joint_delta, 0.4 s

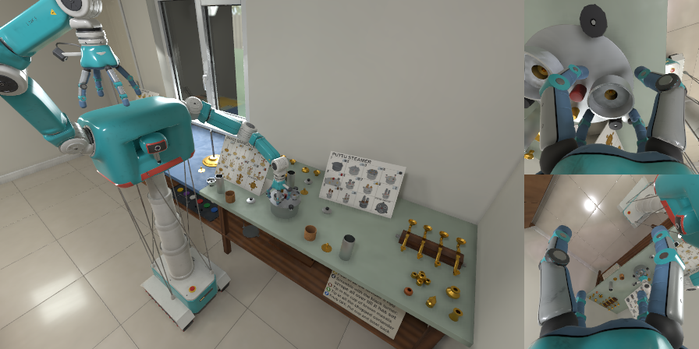R joints 150 56 -107 68 143 -115 -46, 365 -209 787, 0 0 -100, 0 100 0, 126, tips 0 -73 123, 72 0 123, 0 72 123, -72 0 123. L joints 44 47 -51 62 -113 76 -43, 517 403 126, 0 1 -100, 48 -88 -1, 84, tips 0 49 123, 49 0 124, 0 -48 123, -48 0 123. Torso joints 600. Base. Camera 1093 -483 970, -51 66 -55, 79 61 0

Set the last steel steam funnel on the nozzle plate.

Rt500500500i500500500m500500500r500500500 L514531501544523529439501i500500500m500500500r500500500 B500500500
